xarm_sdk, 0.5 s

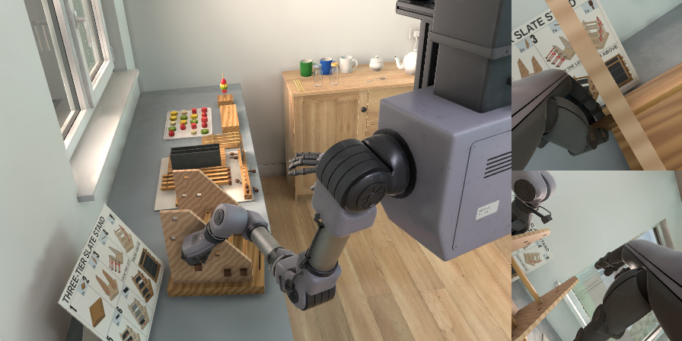R 597 -8 284, 64 57 -51, 2 66 75, 96, tips 15 -12 123, 26 105 124, 5 106 125, -16 106 122, -40 102 103. L 557 372 148, 18 -7 -98, -50 -87 -3, 8, tips 15 -37 124, 22 -60 125, 5 -59 125, -12 -43 55, -28 -41 51. Base. Camera -540 664 1083, 79 -35 -50, -44 -90 -6
right.set_servo_cartesian([597.1, -7.6, 284.4, 124.2, 24.2, 147.4])
right.set_gripper_position(850)
right.move_thumb(15.0, -12.1, 123.1)
right.move_index(25.9, 105.5, 124.4)
right.move_middle(5.0, 106.4, 125.3)
right.move_ring(-16.1, 106.2, 121.7)
right.move_little(-39.7, 102.0, 103.2)
left.set_servo_cartesian([557.4, 371.8, 147.8, -178.2, -11.2, -30.1])
left.set_gripper_position(68)
left.move_thumb(15.0, -36.5, 124.1)
left.move_index(21.6, -59.5, 124.7)
left.move_middle(5.0, -58.9, 125.0)
left.move_ring(-11.8, -42.8, 55.4)
left.move_little(-27.8, -40.5, 50.8)
base.move(0.0, 0.0, 0.0)

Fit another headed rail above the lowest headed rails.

right.set_servo_cartesian([597.0, -7.5, 284.4, 124.2, 24.1, 147.4])
right.move_thumb(15.0, -12.0, 123.1)
right.move_index(25.9, 105.4, 124.4)
right.move_ring(-16.1, 106.2, 121.8)
left.set_servo_cartesian([565.6, 367.4, 148.5, -178.2, -11.3, -30.1])
left.set_gripper_position(0)
left.move_thumb(19.8, -68.8, 108.1)
left.move_index(19.6, -39.8, 115.7)
left.move_middle(5.0, -42.8, 117.0)
left.move_ring(-11.6, -42.0, 55.9)
left.move_little(-27.6, -40.6, 50.9)
